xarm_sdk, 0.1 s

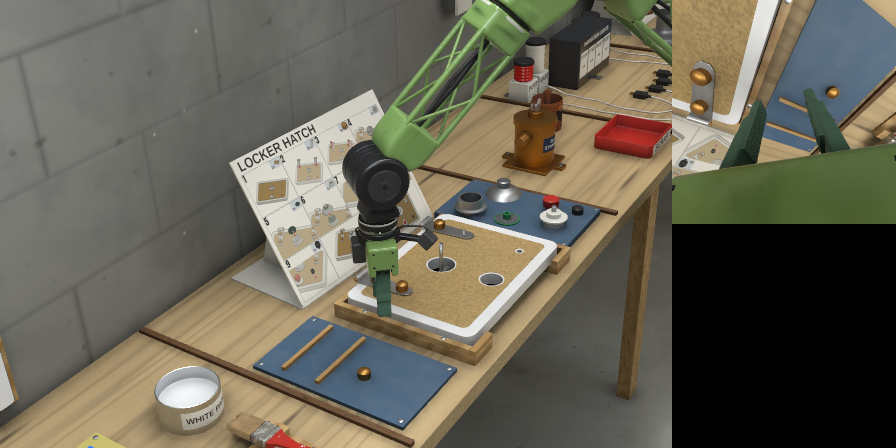R 912 121 92, 0 0 -100, 5 100 0, 50. Base. Camera 1112 1419 979, -9 -87 -48, -99 14 -7
arm.set_servo_cartesian([911.9, 120.8, 92.4, 179.9, -0.1, 176.9])
arm.set_gripper_position(406)
base.move(0.0, 0.0, 0.0)

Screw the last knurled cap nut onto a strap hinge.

arm.set_servo_cartesian([936.1, 160.4, 88.6, 179.9, -0.1, 193.6])
base.move(-0.1, 0.0, 0.0)
